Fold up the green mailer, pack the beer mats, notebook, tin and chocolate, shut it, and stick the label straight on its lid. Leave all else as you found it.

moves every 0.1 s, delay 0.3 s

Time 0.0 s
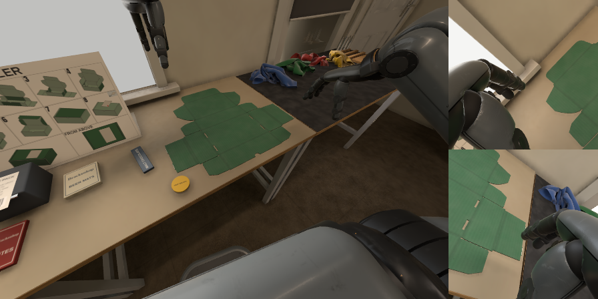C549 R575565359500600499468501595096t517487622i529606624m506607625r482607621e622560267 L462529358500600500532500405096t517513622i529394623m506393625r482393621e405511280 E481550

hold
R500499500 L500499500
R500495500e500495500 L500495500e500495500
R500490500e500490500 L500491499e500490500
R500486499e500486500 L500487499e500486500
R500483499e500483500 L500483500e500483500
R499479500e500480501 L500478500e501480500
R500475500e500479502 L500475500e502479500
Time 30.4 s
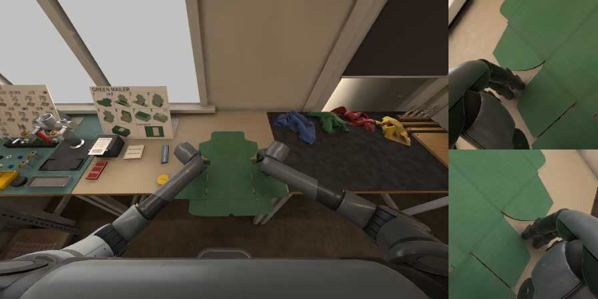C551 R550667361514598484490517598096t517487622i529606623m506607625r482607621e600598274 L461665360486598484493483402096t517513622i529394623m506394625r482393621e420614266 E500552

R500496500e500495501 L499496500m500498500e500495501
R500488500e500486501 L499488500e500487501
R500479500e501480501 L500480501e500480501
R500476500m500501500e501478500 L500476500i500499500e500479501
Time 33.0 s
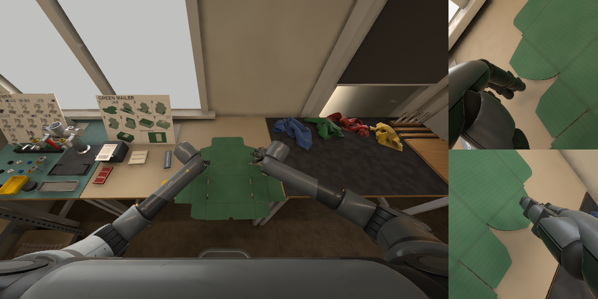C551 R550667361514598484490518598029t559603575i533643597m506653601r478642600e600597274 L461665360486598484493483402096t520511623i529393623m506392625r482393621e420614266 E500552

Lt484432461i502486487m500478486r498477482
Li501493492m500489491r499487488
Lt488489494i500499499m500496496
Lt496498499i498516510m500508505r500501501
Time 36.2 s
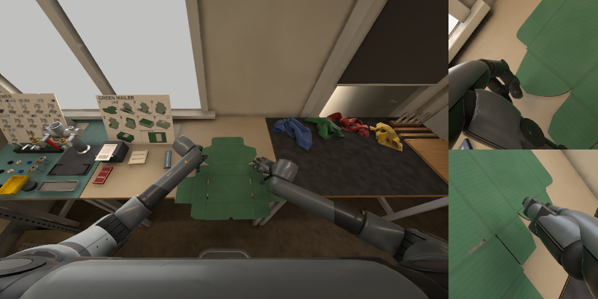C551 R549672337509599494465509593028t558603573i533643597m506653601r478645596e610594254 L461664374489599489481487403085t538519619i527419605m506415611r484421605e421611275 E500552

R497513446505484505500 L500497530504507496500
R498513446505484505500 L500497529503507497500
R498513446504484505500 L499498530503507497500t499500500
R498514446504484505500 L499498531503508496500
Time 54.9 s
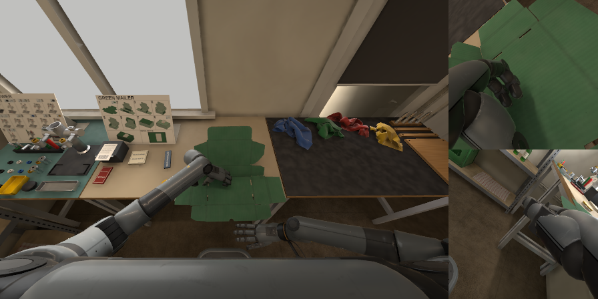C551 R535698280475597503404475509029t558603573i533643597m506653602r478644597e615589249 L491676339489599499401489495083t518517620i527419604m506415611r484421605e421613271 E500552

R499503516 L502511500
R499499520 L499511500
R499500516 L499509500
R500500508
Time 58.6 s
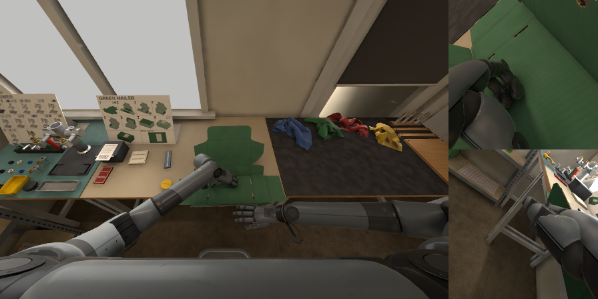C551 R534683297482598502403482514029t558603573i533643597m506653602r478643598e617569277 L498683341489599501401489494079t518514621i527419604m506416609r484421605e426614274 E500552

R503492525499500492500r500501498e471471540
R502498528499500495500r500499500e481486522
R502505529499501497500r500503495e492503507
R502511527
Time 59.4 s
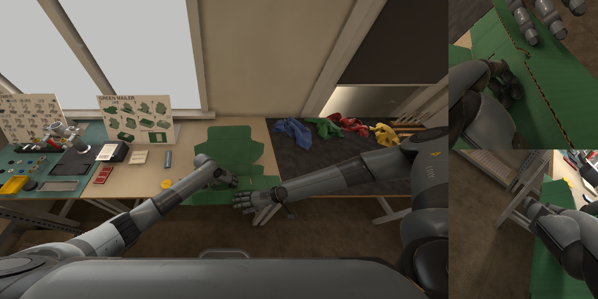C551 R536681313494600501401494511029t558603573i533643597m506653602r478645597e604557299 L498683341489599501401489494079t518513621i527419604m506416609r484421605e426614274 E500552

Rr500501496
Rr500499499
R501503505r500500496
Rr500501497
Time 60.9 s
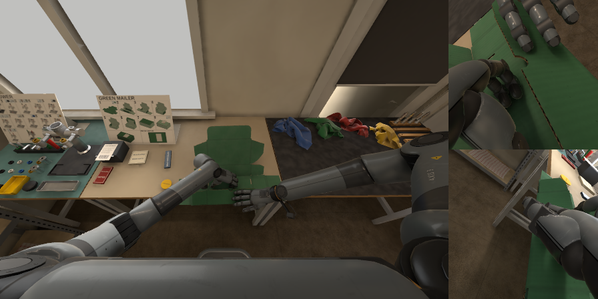C551 R536680311494600501401494512029t558603573i533643597m506653602r478646594e604555300 L498683340489599500401489494079t518513621i527419604m506416609r484421605e426614274 E500552

R501509482500501506500r500498502e524523466
R504511489501502506500e523524462
R507510489501502504500r500500499e518520465
R519506488500502500500r500501499e515506472
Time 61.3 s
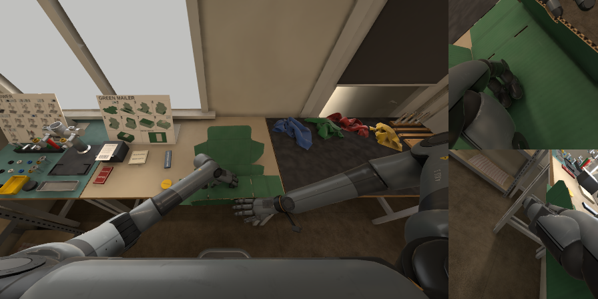C551 R536680301488599502402488512029t558603573i533643597m506653602r478644597e611560291 L498683340489599500401489494079t518513621i527419604m506416609r484421605e427614274 E500552

R532503490499501495500e513491480
R537502490499501493500
R534502491499501494500
R520501495
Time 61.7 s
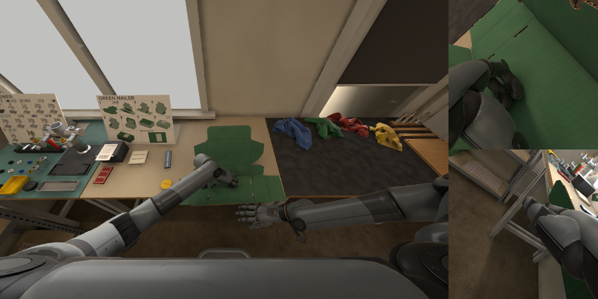C551 R545683295487599502402487515029t558603573i533643597m506653602r478644597e618562279 L498683341489599500401489494079t518513621i527419604m506416609r484421605e427614274 E500552

hold
R500501502499500499500
hold
R500500501500500500500
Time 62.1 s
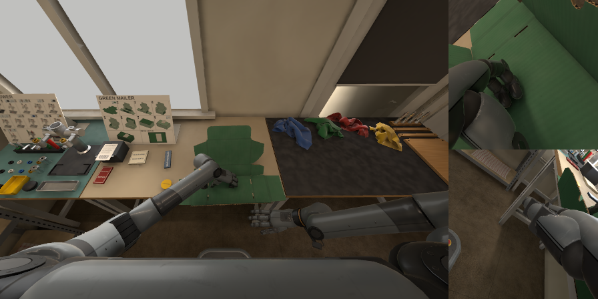C551 R554683292492600502402492515029t558603573i533643597m506653602r478644597e619558277 L498683341489599501401489494079t518513621i527419604m506416609r484421605e426614274 E500552

hold
hold
Re503504491 Le501501498
R501501502e505507485
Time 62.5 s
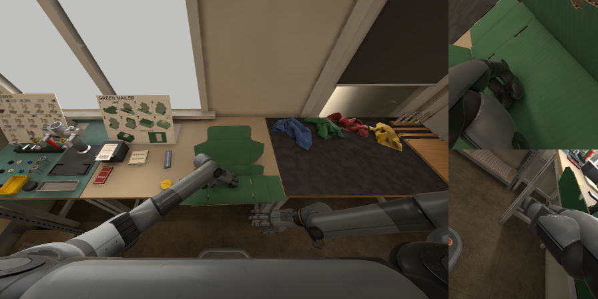C551 R554683292493600501402493516029t558603573i533643597m506653602r478644597e620558276 L498683340489599500401489494079t518513621i527419604m506416609r484421605e426614274 E500552

Re504506487
hold
Re503505489
hold
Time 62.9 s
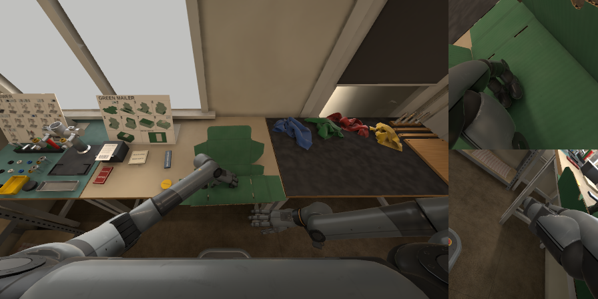C551 R554683292493600501401493516029t558603573i533643597m506653602r478644597e621560272 L498683340489599500401489494079t518513621i527419604m506416609r484421605e427614274 E500552

Re502506490
hold
R501501501e502506489
Re502507488
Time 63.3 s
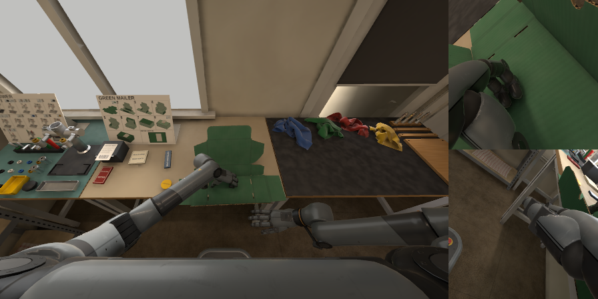C551 R554683292493600501401493516029t558603573i533643597m506653602r478644597e622562268 L498683340489599500401489494079t518513621i527419604m506416609r484421605e427614274 E500552

R500501501500501500500
Re501507489
Re502506487
Re501507488
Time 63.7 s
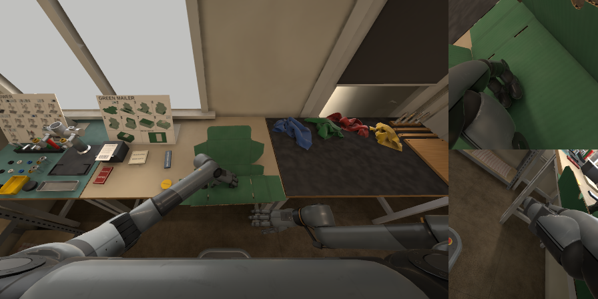C551 R554683292493600501402493516029t558603573i533643597m506653602r478644597e623565264 L498683341489599501401489494079t518513621i527419604m506416609r484421605e427614274 E500552

Re501507488
R500500502e500509487
Re500509485
Re500508485
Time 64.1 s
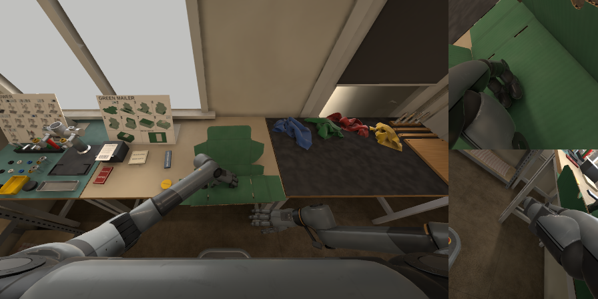C551 R554684292493600501402493516029t558603573i533643597m506653602r478644597e623568259 L498683340489599500401489494079t518513621i527419604m506416609r484421605e427614274 E500552

Re499509485
hold
R501501501500500500500
hold
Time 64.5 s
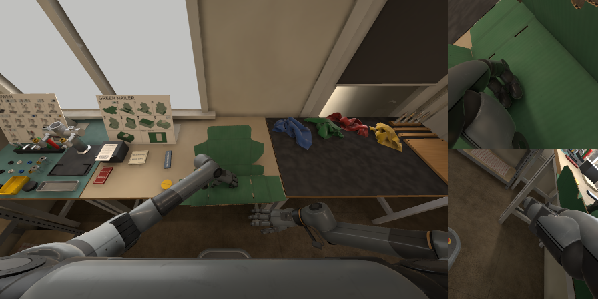C551 R554683292493600501402493516029t558603573i533643597m506653602r478644597e623572253 L498683340489599500401489494079t518513621i527419604m506416609r484421605e427614274 E500552

hold
hold
R521505508500501498500
R542509515499503496500
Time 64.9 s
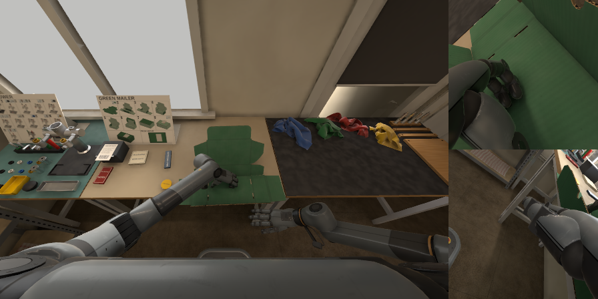C551 R554684292493600501402493516029t558603573i533643597m506653602r478644597e623572252 L498683340489599500401489494079t518513621i527419604m506416609r484421605e427614274 E500552

R545508519499503496500
R537505522499501496500
R520499528499498497500
R504493534500496499500
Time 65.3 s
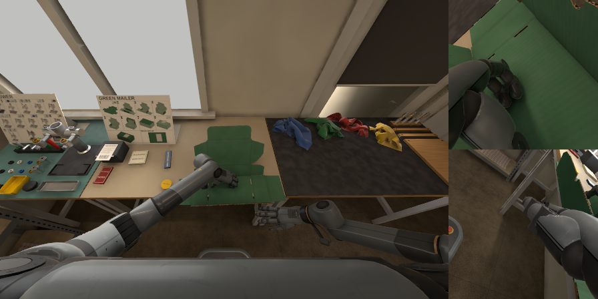C551 R568686297497600501402497519029t558603573i533643597m506653602r478644597e624571252 L498683341489599501401489494079t518513622i527419604m506416609r484421605e427614274 E500552

R494491536500494500500
R490492536500494500500
R489494536500493499500
R488495535499493500500r500501500
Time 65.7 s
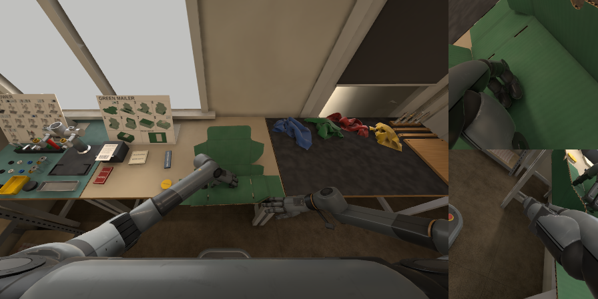C551 R572684310500600500401500513029t558603573i533643597m506653602r478643598e622571260 L498683341489599501401489494079t518513622i527419604m506416609r484421605e427614274 E500552

R486496534499493500500m500501499r500501499
R482499531500494500500
R477502527500494500500m500501498
R473504522500494500500m500501498r500499500
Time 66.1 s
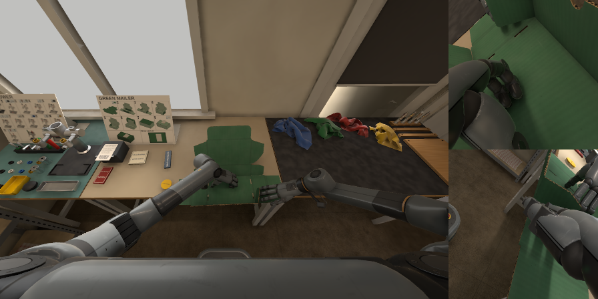C551 R567682325500600500400500502028t558603573i533643597m506652602r478645597e617574272 L498683340489599501401489494079t518513622i527419604m506416609r484421605e427614274 E500552

R473503514500494500500r500499500
R476503504500493500500m500500499r500503496
R481503497500495500500m500500501
R487502495500498500500i500500499
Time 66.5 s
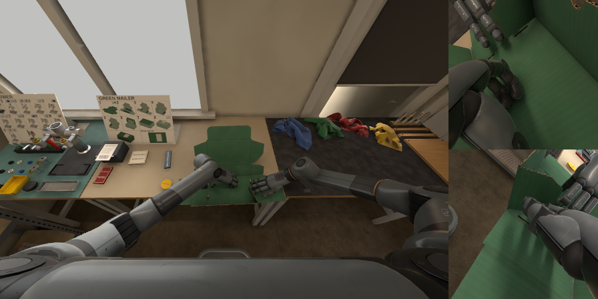C551 R556683334500600500400500493029t558603573i533642597m506653600r479640603e610579281 L498683340489599500401489494079t518513622i527419604m506416609r484421605e427614274 E500552

R493502497500499500500
R501501499500500500500i500501498m500499500
R522498498500504500500i500501499m500501498
R544495496500509500500i500500501
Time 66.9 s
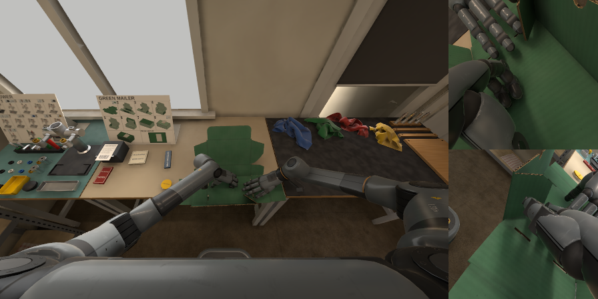C551 R550683332500600500401500488029t558603573i533642597m506654601r478641601e609580283 L498683340489599501401489494079t518513622i527419604m506416609r484421605e427614274 E500552

R553494495500513500500i500500501m500501498
R551496498500514500500
R545500506499518500500m500502497
R538504516499522500500 L497510498
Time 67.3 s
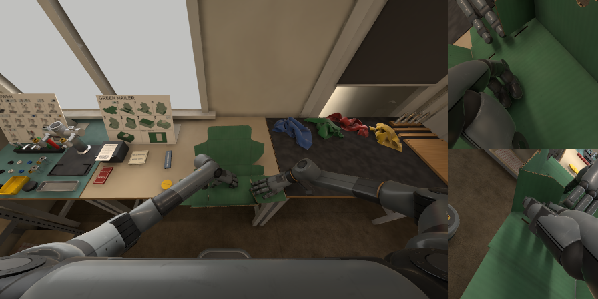C551 R565681330500600501400500500028t558603573i533643596m506651604r478641601e615576275 L498683340489599500401489494079t518513622i527419604m506416609r484421605e427614274 E500552

R526507531500521500500m500503496
R514510543500517500500
R505510546500512500500
R500511541500508499500
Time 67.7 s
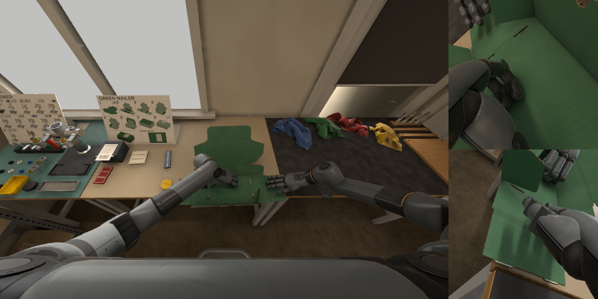C551 R582682337500600500404500529027t558603573i533643597m506650605r478641601e617576271 L498683341489599501401489494079t518513622i527419604m506416609r484421605e427614274 E500552

R497512535500505499500
R493511528500503500500
R478505513
R465498497m500501498
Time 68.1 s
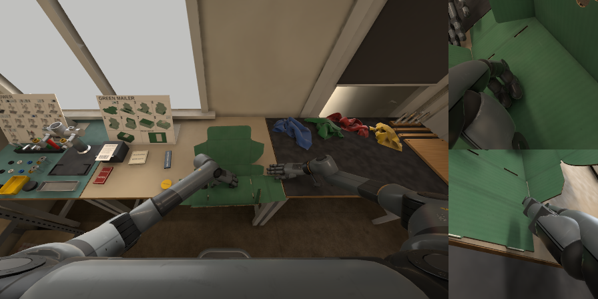C551 R583687355500600500410500543027t558603573i533643597m506650605r478641601e608584280 L498683340489599501401489494079t518513622i527419604m506416609r484421605e427614274 E500552

R473491481m500502496
R488487472501498499500i500499501
R492488469500493500500r500499500
R487491469500489500500r500503496
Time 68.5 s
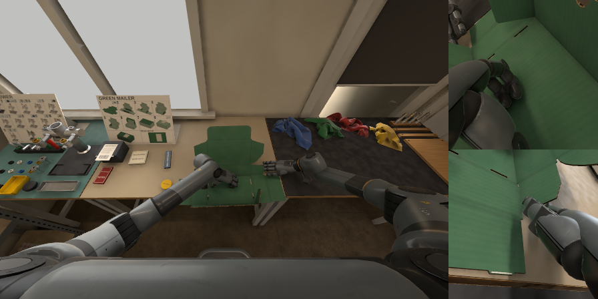C551 R573685351500600500410500543027t558603573i533643597m506650606r478641601e608583280 L498683340489599500401489494079t518513622i527419604m506416609r484421605e427614274 E500552

R481494472500486500500i500501498
R478497477499483500500i500501498
R475499495499481500500i500502497
R474502512500480500500
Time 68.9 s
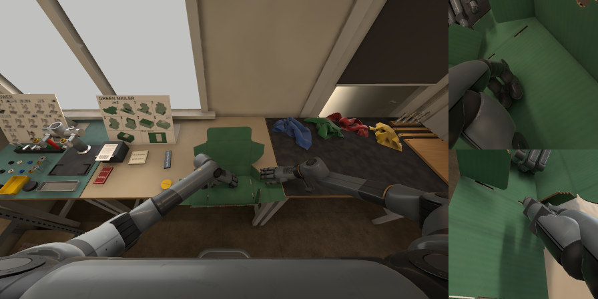C551 R567682340501600501405500530026t558603573i533641598m506650605r479641602e615577275 L498683340489599500401489494079t518513622i527419604m506416609r484421605e426614274 E500552

R475506509499483500500i500501500
R478508499499486500500i500500501m500504495
R484506502500489500500
R490503510500493500500t499500500i500499500m500503496r500504495
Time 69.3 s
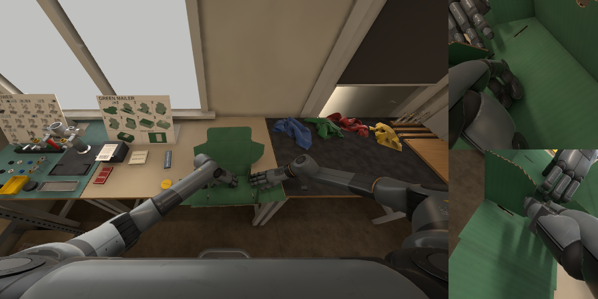C551 R556682339500600500400500503027t558603573i533644595m506650605r479641601e609579283 L498683340489599500401489494079t518513622i527419604m506416609r484421605e427614273 E500552

R495502509t500500501i500500499m500501499r500504494
R502501505i500500499r500504494
R523497500500503500500r500504494
R544493496500507500500i500500501m500501498r500503494
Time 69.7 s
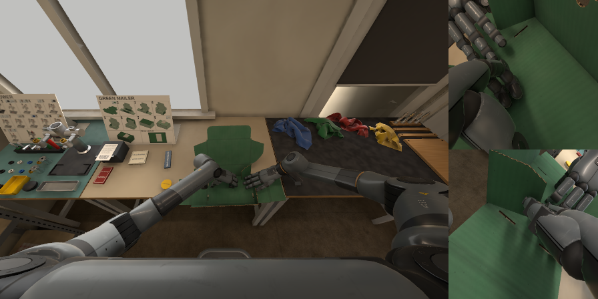C551 R552684341500600501400500491027t558603574i533643596m506651605r478642600e605581287 L498683340489599500401489494079t518513622i527419604m506416609r484421605e427614274 E500552

R549492490500509501500m500501498r500503494
R546494484500511503500r500501498
R540497477500512505500m500501499r500500501
R534499473500512505500i500500499m500501499r500498503
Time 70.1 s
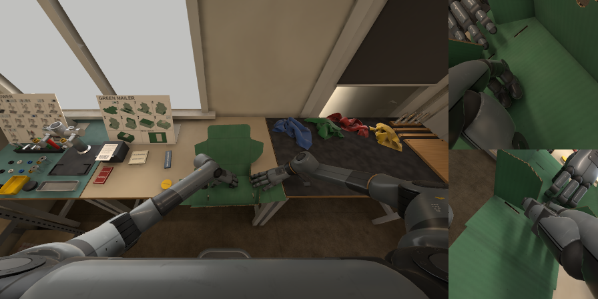C551 R566681339499600501400499499028t559603574i533643596m506650605r478644596e612578280 L498683340489599500401489494078t518513622i527419604m506416609r484421605e427614274 E500552

R520500482500507503500m500501498r500499502
R507501495i500500499m500503496
Rm500502497
Ri500500501
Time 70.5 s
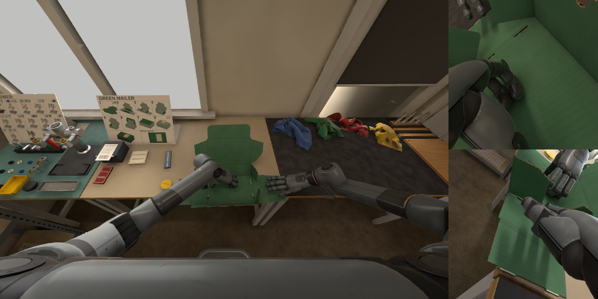C551 R580679329493600502401493515027t559603574i533643596m506650605r478644597e619574267 L498683341489599501401489494078t518513622i527419604m506416609r484421605e426614274 E500552

Rm500501499
hold
R504503490500501502500
R511507469500503504500i500500499
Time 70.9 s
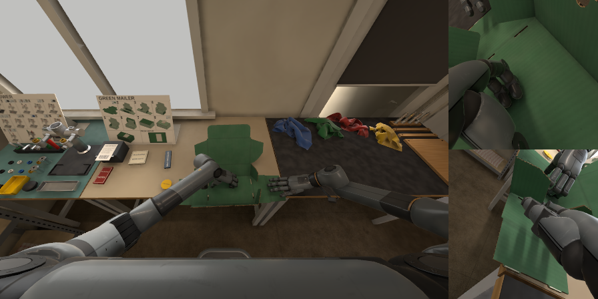C551 R580680329493600502401493515029t559603574i533643596m506653602r478645597e619574267 L498683340489599500401489494078t518512622i527419604m506416609r484421605e427614274 E500552

R517511453501504506500
R518511450501504506500i500500499
R517513453501504506500
R515515458501503506500
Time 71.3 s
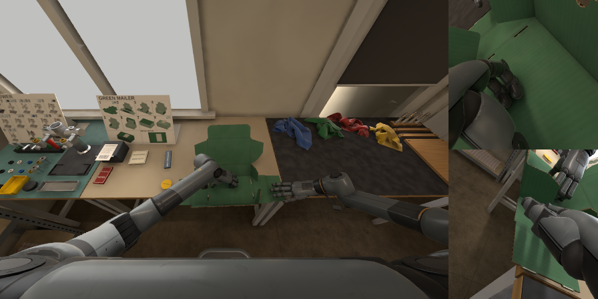C551 R584682317488599503402488518029t559603574i533643596m506653601r478645597e622573257 L498683340489599500401489494078t518512622i527419604m506416609r484421605e427614274 E500552

R511523471501502506500
R506532489501501506500
R502538501501501505500
R501539505501500504500
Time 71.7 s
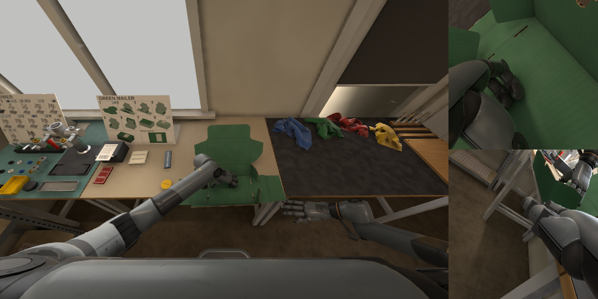C551 R591689299479598506405478522029t559603574i533643596m506653601r478645597e622576246 L498683341489599501401489494078t518512622i527419604m506416609r484421605e427614274 E500552

R500530509500500503500
R499515516
R499504521
R499501522
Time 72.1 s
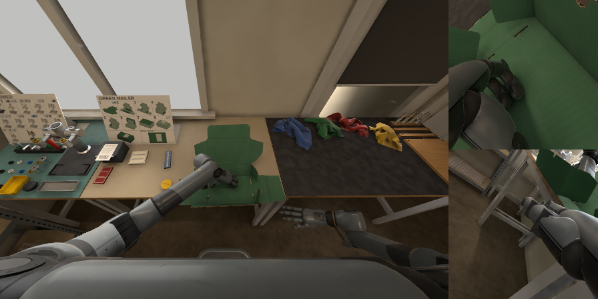C551 R591704300471595507407470523029t559603574i533643596m506653601r478645597e612593251 L498683340489599501401489494078t518512622i527419604m506416609r484421605e427614274 E500552

R499495517
R501483510
R501474506
R498471504
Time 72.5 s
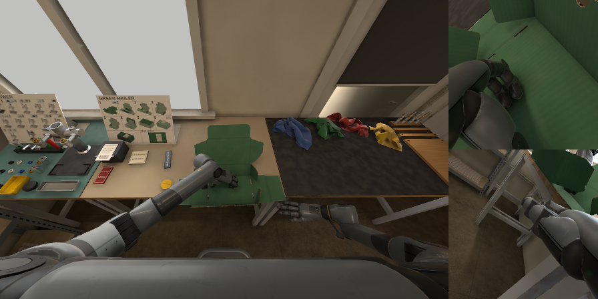C551 R590704308471596507407471523029t559603574i533643596m506653601r478645597e609595256 L498683340489599500401489494078t518512622i527419604m506416609r484421605e427614274 E500552

R494469505500499501500r500501499
R489467507500497502500
R485466508500496503500r500500499
R481466509501495503500r500501499
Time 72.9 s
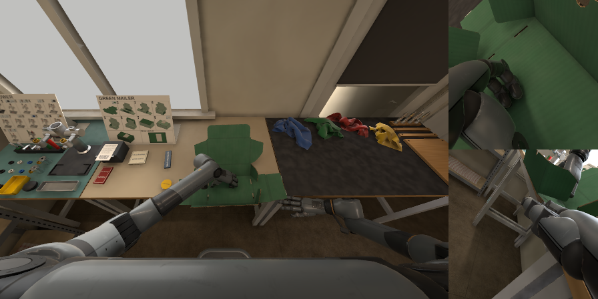C551 R589690310472596507407471522028t559603574i533643596m506652602r478645597e617585253 L498683341489599501401489494078t518512622i527419604m506416609r484421605e427614274 E500552

R477468508501494504500r500500499
R472472505500493506500r500499501
R469479503500493506500m500502497
R469488501500495506500
